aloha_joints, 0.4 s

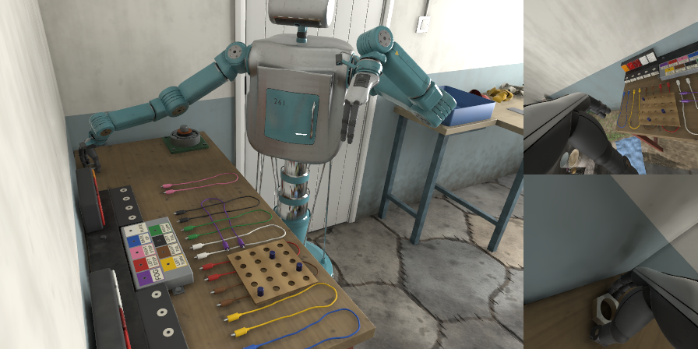R joints 41 44 -4 43 1 -81 81, 425 -699 865, 0 0 -100, -27 -96 0, 63, tips 15 8 124, 21 86 126, 4 86 125. L joints 83 50 -42 113 65 -107 46, 489 265 1215, 0 0 -100, -100 0 0, 96, tips 15 12 123, 21 -106 124, 4 -106 125. Torso joints 355. Base. Camera 1416 376 1578, -82 -31 -49, -36 93 3
[1.450, 0.865, -0.726, 1.971, 1.128, -1.864, 0.810, 1.00, 0.015, 0.012, 0.123, 0.021, -0.106, 0.124, 0.004, -0.106, 0.125, 0.721, 0.772, -0.071, 0.758, 0.014, -1.410, 1.418, 0.66, 0.015, 0.008, 0.124, 0.021, 0.086, 0.126, 0.004, 0.086, 0.125, 0.355, 0.000, 0.000, 0.000]

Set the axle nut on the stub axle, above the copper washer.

[1.450, 0.865, -0.726, 1.971, 1.128, -1.864, 0.810, 1.00, 0.015, 0.012, 0.123, 0.021, -0.106, 0.124, 0.004, -0.106, 0.125, 0.720, 0.772, -0.071, 0.759, 0.014, -1.411, 1.418, 0.53, 0.015, 0.014, 0.125, 0.021, 0.081, 0.126, 0.004, 0.078, 0.125, 0.355, 0.000, 0.000, 0.000]
